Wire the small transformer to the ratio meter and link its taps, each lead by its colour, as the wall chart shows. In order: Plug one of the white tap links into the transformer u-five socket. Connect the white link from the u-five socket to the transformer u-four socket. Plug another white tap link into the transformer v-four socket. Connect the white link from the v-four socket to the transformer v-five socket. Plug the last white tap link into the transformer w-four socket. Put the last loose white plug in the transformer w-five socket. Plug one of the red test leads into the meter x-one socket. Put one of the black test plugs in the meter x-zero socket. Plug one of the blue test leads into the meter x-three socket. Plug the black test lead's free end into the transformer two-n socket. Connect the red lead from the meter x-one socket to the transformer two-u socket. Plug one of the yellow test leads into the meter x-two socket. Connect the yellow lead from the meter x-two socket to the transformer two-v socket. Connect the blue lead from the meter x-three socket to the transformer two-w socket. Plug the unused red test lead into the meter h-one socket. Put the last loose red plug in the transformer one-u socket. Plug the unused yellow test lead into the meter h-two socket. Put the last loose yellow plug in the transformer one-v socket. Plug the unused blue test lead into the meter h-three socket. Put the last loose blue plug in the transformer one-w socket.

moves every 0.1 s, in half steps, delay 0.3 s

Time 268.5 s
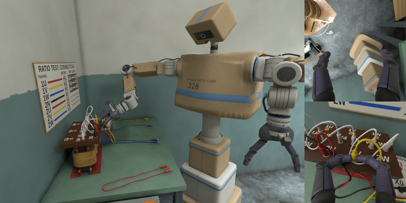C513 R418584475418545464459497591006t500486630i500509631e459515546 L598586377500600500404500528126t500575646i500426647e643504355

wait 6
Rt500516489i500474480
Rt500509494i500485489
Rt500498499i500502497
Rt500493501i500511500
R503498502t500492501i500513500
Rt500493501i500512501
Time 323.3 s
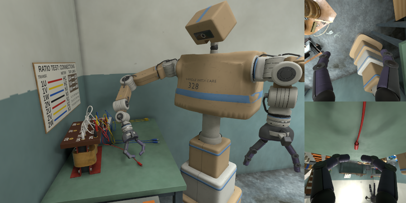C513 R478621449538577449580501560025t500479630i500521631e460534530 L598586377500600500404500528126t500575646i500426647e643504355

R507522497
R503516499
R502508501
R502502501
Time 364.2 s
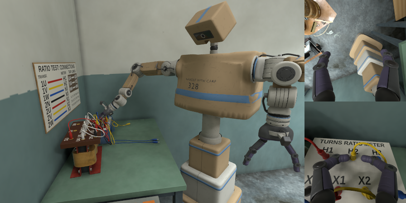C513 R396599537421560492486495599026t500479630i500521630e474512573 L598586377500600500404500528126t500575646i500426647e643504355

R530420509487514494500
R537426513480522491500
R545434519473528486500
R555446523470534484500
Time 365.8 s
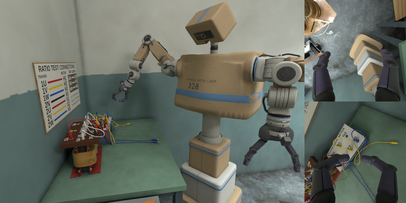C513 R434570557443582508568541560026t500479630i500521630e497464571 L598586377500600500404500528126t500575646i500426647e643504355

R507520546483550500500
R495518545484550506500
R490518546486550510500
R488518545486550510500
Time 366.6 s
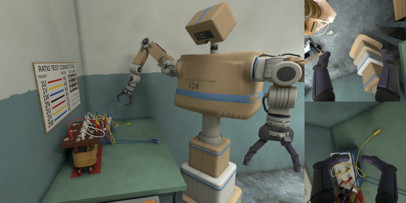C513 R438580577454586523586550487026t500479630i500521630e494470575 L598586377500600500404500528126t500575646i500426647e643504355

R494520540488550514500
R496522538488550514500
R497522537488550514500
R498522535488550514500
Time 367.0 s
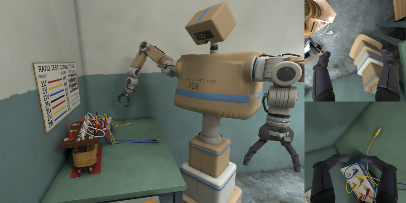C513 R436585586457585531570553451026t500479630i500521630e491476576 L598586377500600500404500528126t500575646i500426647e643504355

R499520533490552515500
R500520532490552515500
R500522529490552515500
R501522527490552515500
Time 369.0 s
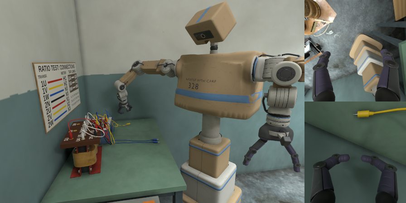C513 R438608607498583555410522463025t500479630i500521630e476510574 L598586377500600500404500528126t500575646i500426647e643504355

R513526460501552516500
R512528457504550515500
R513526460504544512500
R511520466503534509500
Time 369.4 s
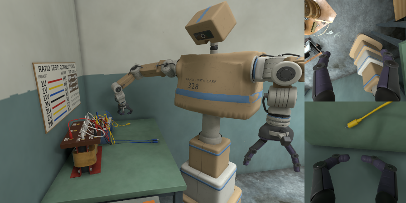C513 R440612602509584554401511500025t500479630i500521630e473518570 L598586377500600500404500528126t500575646i500426647e643504355

R508514474502524508500
R506508485501514506500
R505502493501508503500
hold
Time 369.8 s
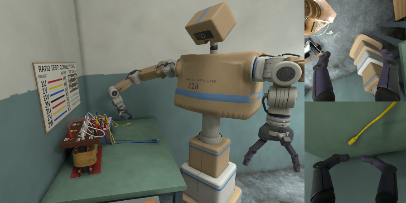C513 R442618593519584551406501534025t500479630i500521630e469528563 L598586377500600500404500528126t500575646i500426647e643504355

hold
hold
R505506503t500497500i500502500
R507516507498498499500
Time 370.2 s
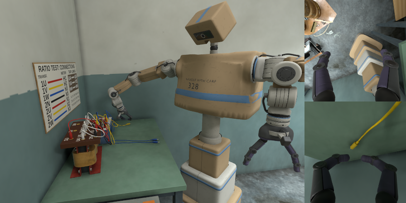C513 R443619592520584550408499539025t500479630i500521630e469528562 L598586377500600500404500528126t500575646i500426647e643504355

R509528511499496497500t500498500
R511534512
R510534510500498500500
R508528506
R507522505
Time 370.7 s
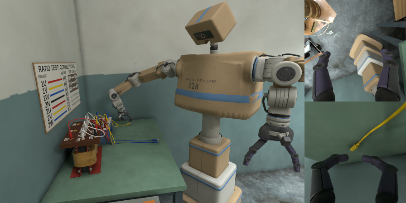C513 R444624594521584550407500537030t500476630i500523630e469533560 L598586377500600500404500528126t500575646i500426647e643504355

R505514503
R504508501
hold
hold
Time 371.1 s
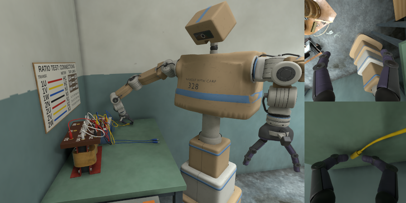C513 R445630595521584550407501537030t500476630i500523630e470536558 L598586377500600500404500528126t500575646i500426647e643504355

R502498501
hold
Ri500501501
hold
R503498499t500500501
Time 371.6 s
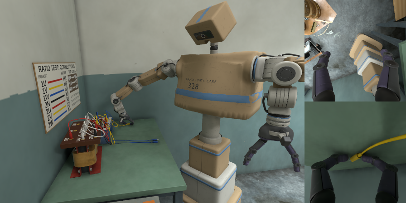C513 R445632595520584550407500537030t500476630i500523630e470537558 L598586377500600500404500528126t500575646i500426647e643504355

Rt500505501i500496501
Rt500505500
R503500499i500495500
R503500499t500503500i500495500
Ri500495500
Rt500502500i500495500
Rt500503500i500495500
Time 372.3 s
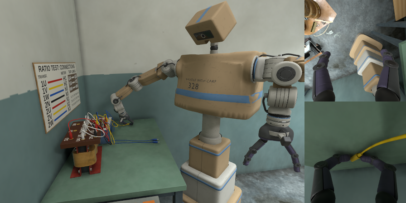C513 R445632595520584550407500537022t500481630i500520630e470537558 L598586377500600500404500528126t500575646i500426647e643504355

Rt500503500i500495500
Rt500503500i500496500
Rt500499500i500500501
Rt500505497i500491495
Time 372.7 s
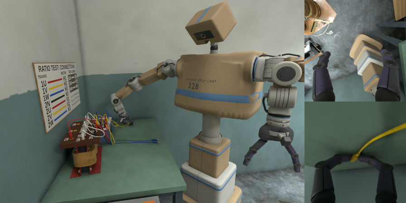C513 R445632595520584550407500537014t500483630i500514630e470537558 L598586377500600500404500528126t500575646i500426647e643504355

Rt500511493i500482488
Rt500516490i500477483
Rt500514492i500481487
Rt500515490i500479485
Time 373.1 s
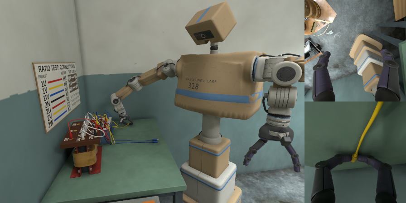C513 R445632595520584550407500537010t500485629i500511630e470537558 L598586377500600500404500528126t500575646i500426647e643504355

Rt500513491i500481487
Rt500515490i500479485
Rt500511493i500483489
Rt500508495i500488493
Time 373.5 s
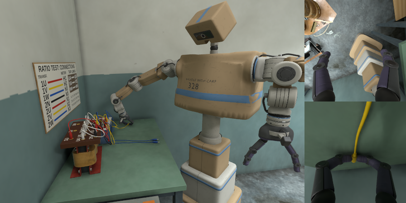C513 R445632595520584550407500537007t500486629i500510629e470537558 L598586377500600500404500528126t500575646i500426647e643504355

Rt500507496i500489494
Rt500505497i500492496
R503490499t500507496i500489494
R503482499t500509495i500487492
R503468499500498500500t500506496i500492495
R503454495497498501500
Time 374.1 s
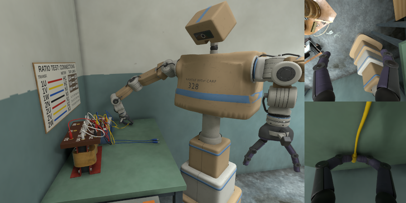C513 R445632595520584550407500537007t500486629i500510629e470537558 L598586377500600500404500528126t500575646i500426647e643504355

R506436485490496500500i500492496
R510424471481490499500t500507496i500490495
R513410456473486501500t500508495i500488493
R516402441466482501500t500510494i500485491
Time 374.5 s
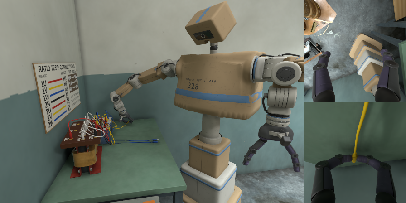C513 R445625594519585549407501536008t500486629i500510629e471528565 L598586377500600500404500528126t500575646i500426647e643504355

R522404430463482501500t500512492i500483489e538396540
R523404424464482502500t500513491i500481487e546412536
R524408419466484503500t500515490i500479485e545422526
R523412417469486503500e540428516
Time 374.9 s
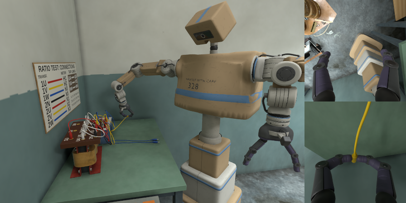C513 R447606583513593533403505523007t500486629i500510629e477504575 L598586377500600500404500528126t500575646i500426647e643504355

R523414414471486504500t500517489i500477485e542444517
R522414408469486506500e543456515
R516418406470486508500e539458510
R510422405470484511500i500476483e531466504
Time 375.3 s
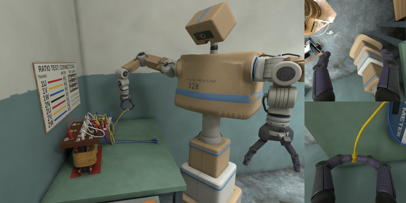C513 R451590568508598516401506512007t500486629i500510629e484492579 L598586377500600500404500528126t500575646i500426647e643504355

R503428400470484511500
R498432394471484514500
R492438395471484517500
R488446394470484518500
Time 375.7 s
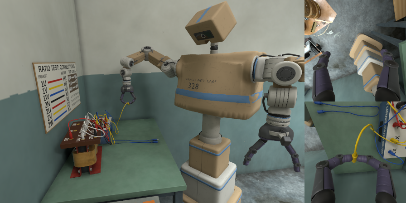C513 R454571545499600494400499498007t500486630i500510630e494482582 L598586377500600500404500528126t500575646i500426647e643504355

R479460393472486520500
R470476392473488522500
R462492394474492523500
R455498392475496526500
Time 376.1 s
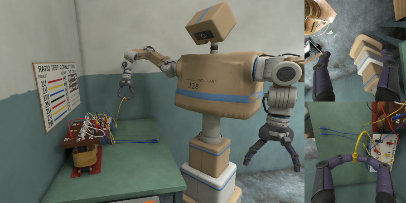C513 R452561525490597477401487489007t500486630i500510630e494484583 L598586377500600500404500528126t500575646i500426647e643504355

R455496392474500528500
R461492398472502527500
R470488414475504522500
R479486432480504518500
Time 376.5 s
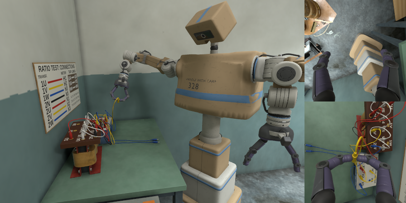C513 R444558502477588459406469487007t500487630i500510630e484493579 L598586377500600500404500528126t500575646i500426647e643504355

R488490458487504513500
R494492477
R498494492t500514490i500480487
R501496498498500503500t500510493i500485492
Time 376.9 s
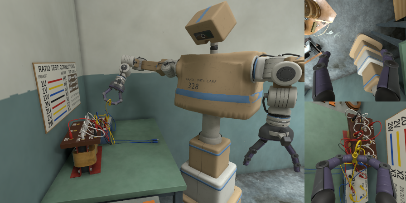C513 R436556483463576446411454495007t500487630i500510630e475505573 L598586377500600500404500528126t500575646i500426647e643504355

R502498501t500508495i500489495
hold
hold
hold
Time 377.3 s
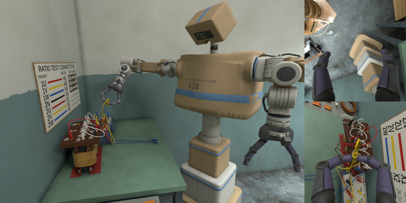C513 R435555480460572444413450498007t500486629i500510630e474507572 L598586377500600500404500528126t500575646i500426647e643504355

hold
hold
R503498502
hold
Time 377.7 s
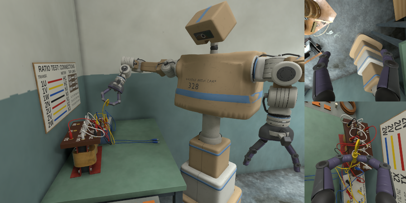C513 R435555480460572443413450498007t500486629i500510630e474506572 L598586377500600500404500528126t500575646i500426647e643504355

hold
R500498490496502502500
R498500474489506505500
R496502456480512508500
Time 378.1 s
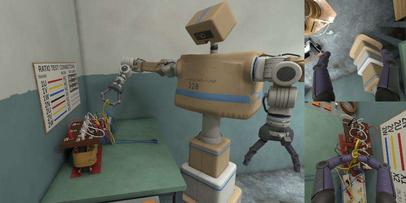C513 R435555480460572443413450498007t500487629i500510630e474506572 L598586377500600500404500528126t500575646i500426647e643504355

R495504441473518511500
R494504431467524513500t500509495i500487493
R498504426464530514500t500510494i500485491
R498498436463534511500t500512492i500482488
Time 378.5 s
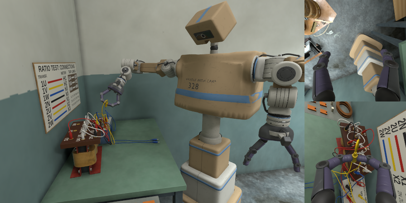C513 R434556474455566440415448506007t500487629i500510630e472510570 L598586377500600500404500528126t500575646i500426647e643504355

R498490450464538507500t500514491i500480487
R495476468466542501500t500515489i500478484
R494464474468540497500t500517488i500476482e498582421
R497456476476530500500e524622398
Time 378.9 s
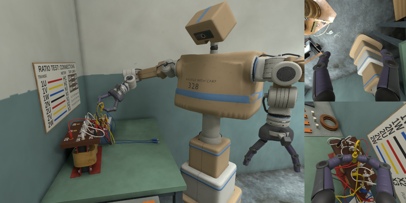C513 R432557459438547437423446535007t500487629i500510630e468527561 L598586377500600500404500528126t500575646i500426647e643504355

R493470495484522499500t500516488e559648383
R489482512487522494500e581640376
R490488515490522493500e571592396
R492484512490522493500e547548425
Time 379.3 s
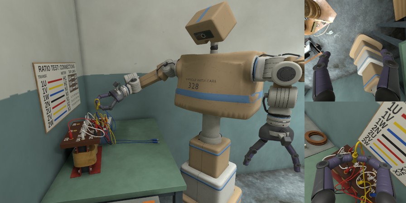C513 R430550453423534446436458564006t500487629i500510630e469546545 L598586377500600500404500528126t500575646i500426647e643504355

R487478515485530487500e536528433
R479478524479536481500e530518424
R474482531479538474500e523506421
R473488532480536472500e510494432
